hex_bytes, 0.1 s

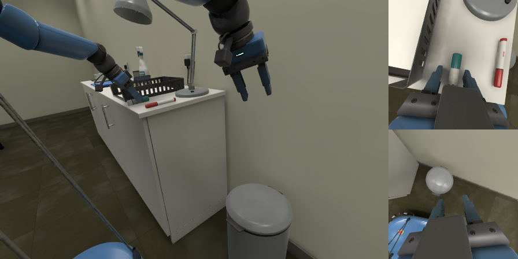R 142 100 447, 38 91 19, 87 -27 -42, 46. L -275 155 803, 40 86 32, 62 0 -78, 52. Camera 933, -4 38 92, 100 10 0

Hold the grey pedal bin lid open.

8008008008008008008317E880481280080080073B
